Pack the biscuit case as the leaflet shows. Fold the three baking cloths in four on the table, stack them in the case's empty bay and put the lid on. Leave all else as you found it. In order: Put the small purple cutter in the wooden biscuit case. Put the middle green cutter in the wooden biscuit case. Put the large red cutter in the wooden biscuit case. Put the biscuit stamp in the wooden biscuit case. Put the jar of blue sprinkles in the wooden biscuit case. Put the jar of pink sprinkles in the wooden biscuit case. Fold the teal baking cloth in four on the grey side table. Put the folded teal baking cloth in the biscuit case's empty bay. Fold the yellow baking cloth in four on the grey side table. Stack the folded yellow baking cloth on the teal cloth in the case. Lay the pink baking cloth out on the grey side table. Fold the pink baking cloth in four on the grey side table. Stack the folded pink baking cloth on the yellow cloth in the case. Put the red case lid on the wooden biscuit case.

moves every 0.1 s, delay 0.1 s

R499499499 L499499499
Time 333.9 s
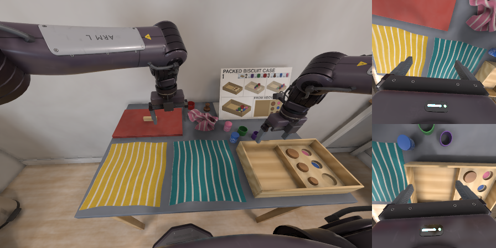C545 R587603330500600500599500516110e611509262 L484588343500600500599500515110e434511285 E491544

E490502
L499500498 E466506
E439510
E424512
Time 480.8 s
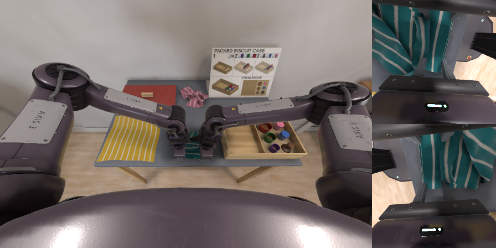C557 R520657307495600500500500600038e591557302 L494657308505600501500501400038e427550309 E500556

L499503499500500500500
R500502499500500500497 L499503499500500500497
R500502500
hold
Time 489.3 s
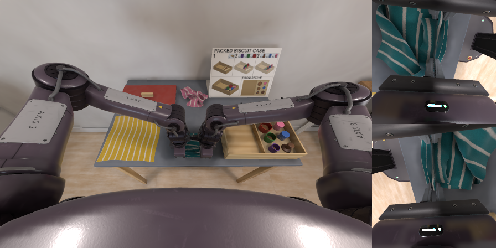C557 R520657308494600500500500600009e591557302 L494657309506600501500501400003e426550309 E500556

L499503499
R501502500
Re496497502
hold
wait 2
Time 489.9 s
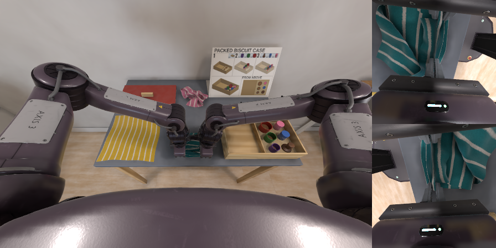C557 R520656309494600500500500600009e590556303 L495656309506600500500501400003e426550309 E500556

R500501500 L499502500
R500499501 L499500500
R500495501 L499495501
R500490502500500500497 L499491502
R500486502 L499487502
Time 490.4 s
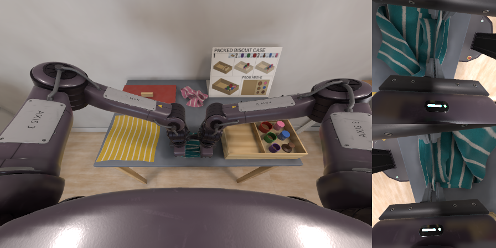C557 R520655309494600500500500600009e590555302 L494655310506600500500500400002e426550309 E500556

R500485503 L499485502
R500485503 L499484503
R500484504 L500484505
R500481506 L500482506e500486499
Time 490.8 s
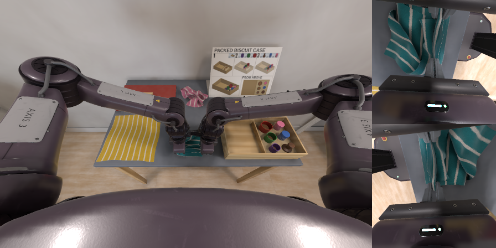C557 R520649310494600500500500600009e591552302 L494649311506600500500500400002e425546308 E500556

R499479507 L500479507
R499477507 L500477507
R500477507 L499477507
R500478508e497481500 L499478507
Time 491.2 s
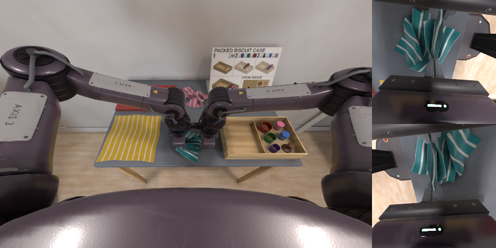C557 R520641313494600500500500600009e592548301 L494641314506600500500500400002e424540308 E500556

R500478508e494475500 L500478507
R499478508e495474499 L500478508
R499478507e495477498 L499478508
R500477507e497480497 L500477507
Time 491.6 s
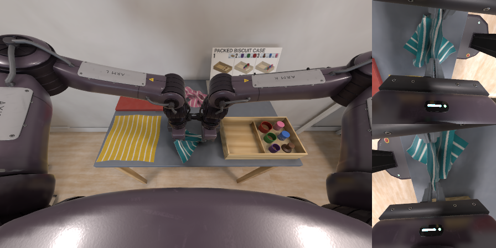C557 R520631317494600500500500600009e591538301 L494631318506600500500500400002e422535306 E500556

R500477506e497480496 L500477506
R500476505e496478495 L500477505e502482496
R500475504e497482495 L500475505e504476494
R500474503e499485495 L500474503e503479493
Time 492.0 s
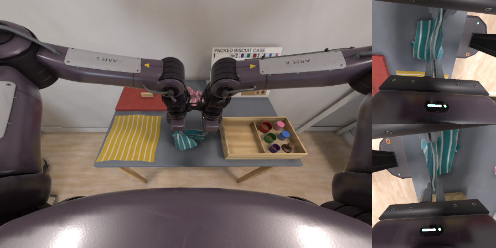C557 R520621320495600500500500600009e591528299 L494621321506600500500500400002e422529305 E500556

R500473502e498482494 L500473502e501484493
R500472502e496478492 L499472501e501481492
R499472501e497480492 L499472501e502478490
R499472500e496480491 L499472500e503480491
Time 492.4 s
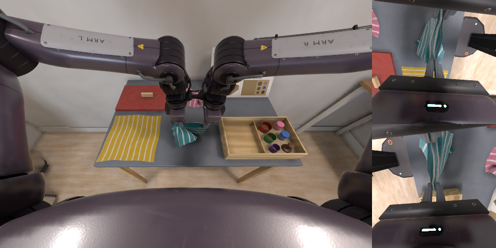C557 R520609322494600500500500600009e590519295 L494609323506600500500500400002e422519301 E500556

R500472499e496479489 L500472500e503480490
R500473500e496482490 L500474500e504479488
R500476500e495484491 L500476499e504484490
R500481500e495485492 L500480499
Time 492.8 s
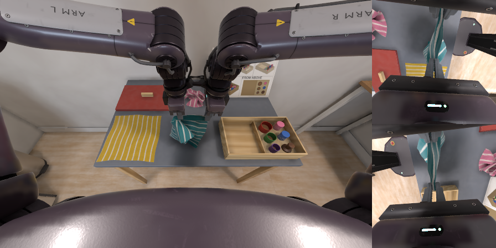C557 R520597323494600500500500600009e590511290 L494597324506600500500500400002e423510296 E500556

R499485500e495488493 L499485500
R499490500 L499490500
R500494499 L499494500e504493496
L500497499
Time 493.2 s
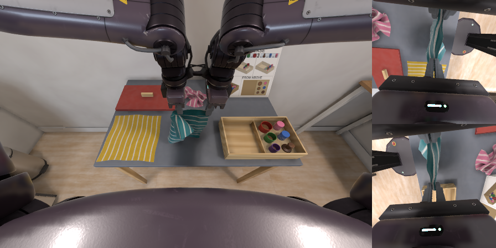C557 R520590323494600500500500600009e589505287 L494590324506600500500500400002e423506294 E500556

hold
hold
hold
hold
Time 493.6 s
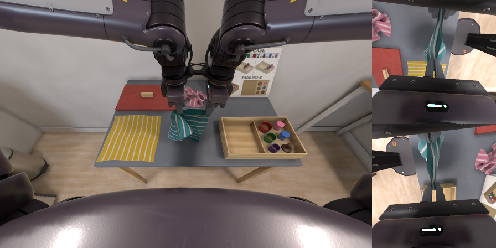C557 R520590323494600500500500600009e589505287 L494590324506600500500500400002e423505292 E500556

hold
hold
hold
hold
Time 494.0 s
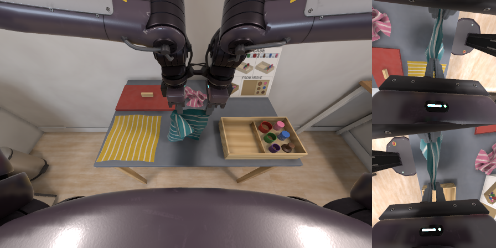C557 R520590323494600500500500600009e589505287 L494590324506600500500500400002e423505292 E500556

hold
hold
R500499497 L499500497
R500500495 L499500495
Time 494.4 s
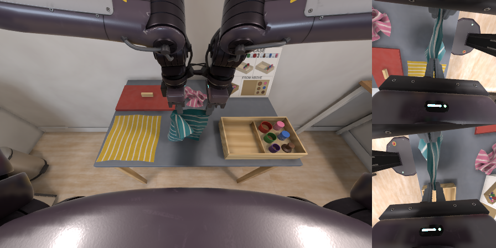C557 R520590323494600500500500600009e589505287 L494590324506600500500500400002e423505292 E500556

R499501491 L500501491
R499501487 L500502487
R500502483 L500502484
R500503482 L500502482
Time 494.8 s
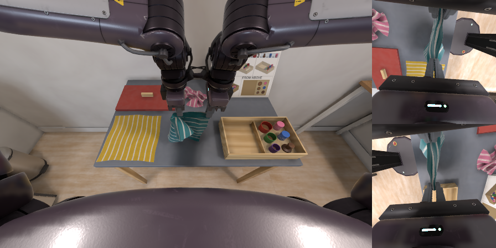C557 R520590320494600500500500600009e590505286 L494590321506600500500500400002e422505292 E500556

R500503482 L499503481
R499504483 L499504482
R499508487 L500508487
R500513493 L500513494
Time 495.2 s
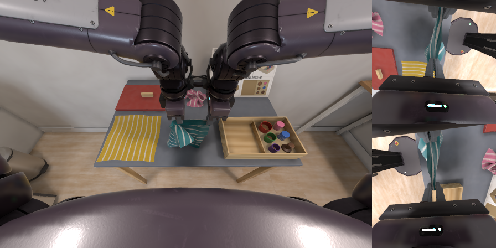C557 R520592313494600500500500600009e592506285 L494592313506600500500500400002e420506292 E500556

R500515503e496504506 L500516503
R500516511 L499516511
R500516514 L499516514
R500517515 L500516515e508506507
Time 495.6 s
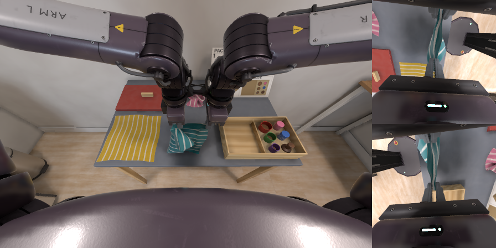C557 R520598314494600500500500600009e591508288 L494599314505600500500500400002e421509295 E500556

R500517515 L500516515e509505506
R499516515 L500517516
R500516515 L499517516
R500516516 L499516516
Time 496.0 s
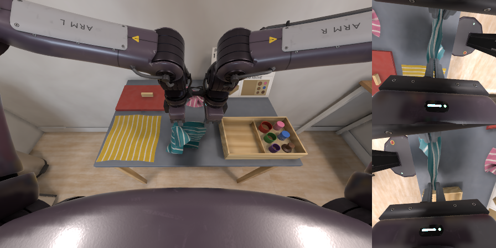C557 R520606321495600500500500600009e589512292 L494606321505600500500500400002e424512298 E500556

R500516516 L499516516
R499516516 L500516515
R500517516 L500516515
R500517516 L500516516
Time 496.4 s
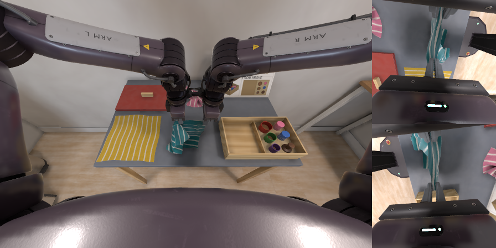C557 R520613327494600500500500600009e586516296 L494613328505600500500500400002e426516301 E500556

R500516515e489508509 L499517516
R500516515e488508509 L499517515
R499516516e488509509 L500516515
R500516515 L500516516
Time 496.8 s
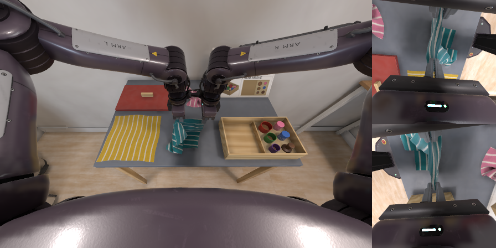C557 R520622336495600500500500600009e582520299 L494622336505600500500500400002e430521304 E500556

R500516515 L500516516
R500517516 L500516515
R499516516 L500516515
R500516516 L499516516
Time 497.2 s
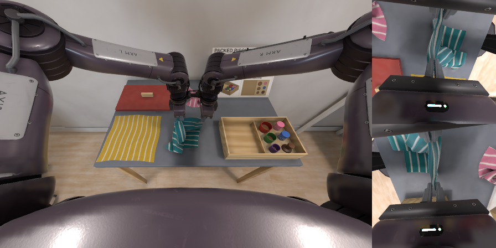C557 R520629343495600500500500600009e578525303 L494629344506600500500500400002e434526306 E500556

R500516515 L499516516
R500516515 L500517515
R500516516e490521508 L500517516e516513504
R500516516e488522508 L500516516
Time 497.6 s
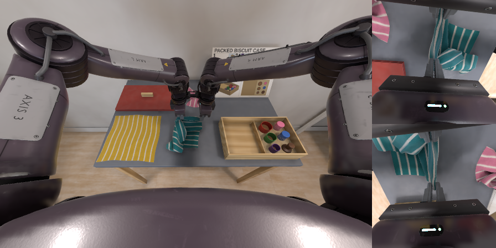C557 R520637350494600500500500600009e573530306 L494637351506600500500500400002e438532308 E500556

R500516515 L500515516e514519504
R500516515 L499516515e512524504
R499515515e486520505 L499515514e514523503
R500513513e488522505 L499514513e514521501
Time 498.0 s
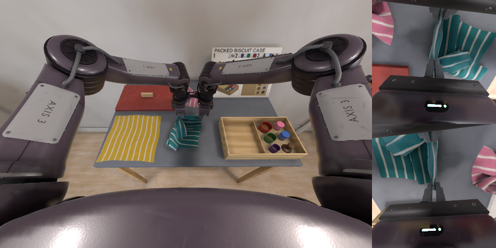C557 R520644358494600500500500600009e569538308 L494644359506600500500500400002e444539310 E500556

R500511510e489518503 L500511510e512518502
R501508507 L500508507e511515500
R500505504 L500505504e509513500
R500502502 L499502502
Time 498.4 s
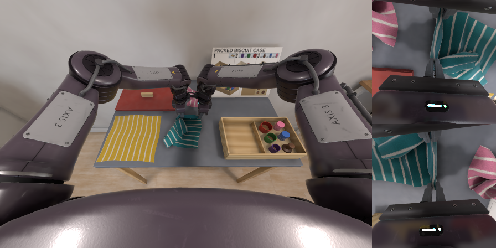C557 R520650363494600500500500600009e565544310 L494650364506600500500500400002e448546310 E500556

R500501500 L499500500
hold
hold
R500499499
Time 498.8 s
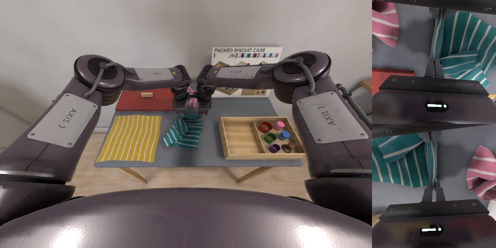C557 R520651364494600500500500600009e564545310 L494650365506600500500500400002e448547310 E500556

L499499499500500500530
hold
hold
hold
hold
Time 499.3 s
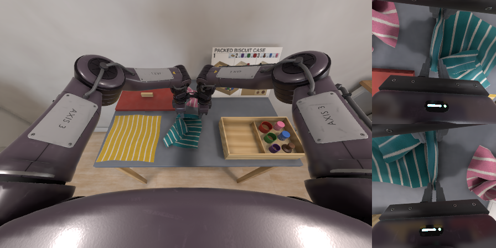C557 R520651364494600500500500600009e564545310 L494650365506600500500500400027e449547310 E500556

hold
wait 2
L500495498
L499489498
L498481496
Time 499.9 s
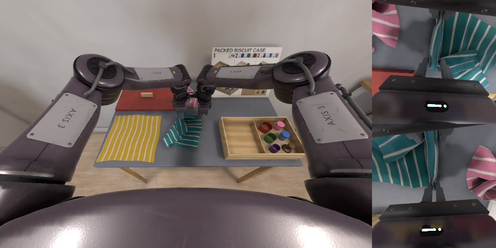C557 R520651364494600500500500600009e564545310 L494649365506600500500500400032e448547310 E500556

L497477494500502500500
L495482490500508501500
L494490486500514501500
L493495484500516500500
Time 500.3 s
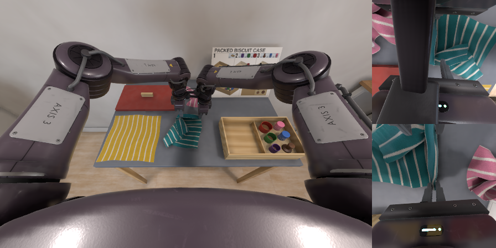C557 R520650364494600500500500600009e564545310 L493641362505600500491500400032e445541310 E500556

L493496483500516500500
L492496482500517501500
L492497482500517501500
L493497483500516500500e493488497
